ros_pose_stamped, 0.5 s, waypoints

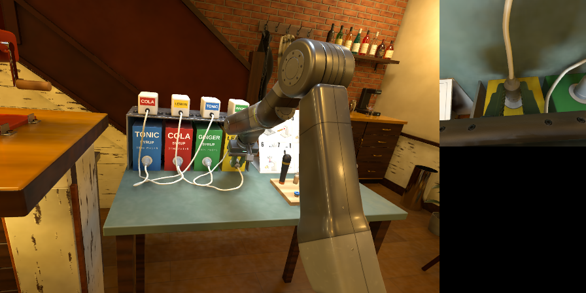R 703 -85 51, 48 -6 -88, 13 99 0, 23. Base. Camera -80 311 411, 88 -35 -32, -33 -94 11
pose: {position: {x: 0.7034, y: -0.0845, z: 0.0511}, orientation: {x: 0.061, y: 0.967, z: -0.017, w: 0.248}}
gripper: {position: 0.0230}
base: {forward: 0.0000, left: 0.0000, turn_left: 0.000}

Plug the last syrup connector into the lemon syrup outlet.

pose: {position: {x: 0.7172, y: -0.0859, z: 0.0521}, orientation: {x: 0.060, y: 0.965, z: -0.013, w: 0.256}}
gripper: {position: 0.0000}
base: {forward: -0.0001, left: -0.0001, turn_left: 0.000}
